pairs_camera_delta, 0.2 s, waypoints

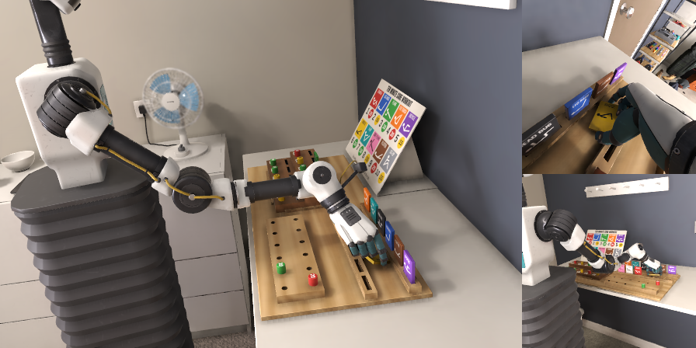R 268 190 1107, 38 79 47, 40 32 -86, 42, tips 15 8 125, 15 86 126, 6 44 69, -10 40 61, -21 39 56. Base. Camera 1574, -12 -91 -39

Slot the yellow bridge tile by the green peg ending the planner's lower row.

position x=+0 y=-1 z=+0 grip=-15 thumb thumb_x=+0 thumb_y=+12 thumb_z=-1 index index_x=+0 index_y=-11 index_z=+0 middle middle_x=+0 middle_y=+0 middle_z=-3 ring ring_x=+0 ring_y=+0 ring_z=-3 little little_x=+0 little_y=+0 little_z=-2 | base forward=+0 left=+0 turn_left=+0.0
